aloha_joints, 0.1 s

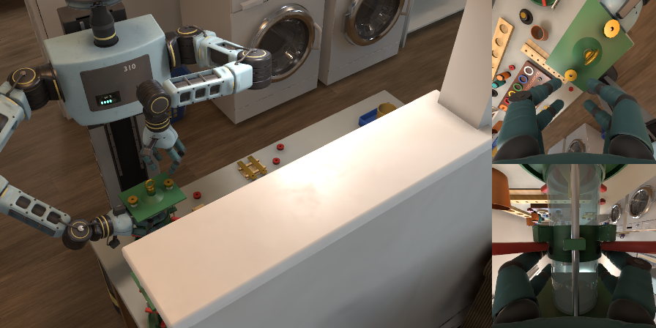R joints 80 49 -114 96 -4 46 -27, 414 -30 154, -17 95 -27, -98 -17 0, 67, tips 18 -41 131, 19 43 131, -19 39 131, -19 -37 131. L joints 100 25 -82 107 -78 98 -47, 391 30 300, 0 0 -100, -65 -76 0, 34, tips 19 25 131, 19 -25 131, -19 -24 130, -19 23 131. Torso joints 711. Base. Camera 1428 -197 1343, -64 29 -71, 42 91 -2
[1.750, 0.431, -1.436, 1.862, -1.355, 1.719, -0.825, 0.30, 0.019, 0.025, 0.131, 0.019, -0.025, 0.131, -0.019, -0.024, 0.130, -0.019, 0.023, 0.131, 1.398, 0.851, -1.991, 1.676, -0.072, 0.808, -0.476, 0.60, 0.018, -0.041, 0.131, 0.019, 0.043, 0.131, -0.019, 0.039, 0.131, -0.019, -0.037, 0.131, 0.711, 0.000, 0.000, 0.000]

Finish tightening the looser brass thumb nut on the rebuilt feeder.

[1.789, 0.346, -1.469, 1.801, -1.333, 1.690, -0.247, 0.31, 0.019, 0.026, 0.131, 0.019, -0.025, 0.131, -0.019, -0.025, 0.131, -0.019, 0.025, 0.131, 1.391, 0.854, -1.986, 1.673, -0.066, 0.815, -0.485, 0.47, 0.018, -0.009, 0.124, 0.024, -0.007, 0.114, -0.014, -0.008, 0.113, -0.014, 0.008, 0.114, 0.712, 0.000, 0.000, 0.000]
